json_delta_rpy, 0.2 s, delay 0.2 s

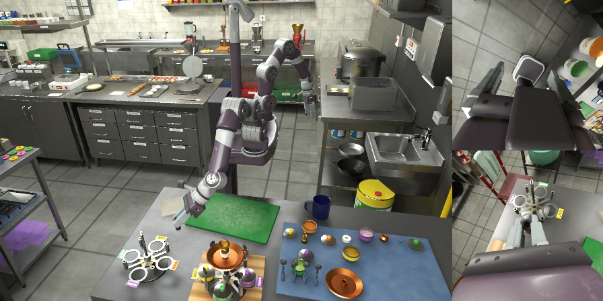R -155 -686 230, -64 -33 -69, -46 89 -1, 19. L 317 387 234, 19 -11 -98, 32 -93 16, 94. Base. Camera 275 -1512 1041, -23 84 -50, 97 23 -5

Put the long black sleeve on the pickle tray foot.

{"right": {"position": {"x": -29.2, "y": -9.0, "z": 4.8}, "rotation": {"roll": 0.4, "pitch": 0.1, "yaw": -2.4}, "grip": 0.00}, "left": {"position": {"x": -0.4, "y": -0.2, "z": 0.2}}}
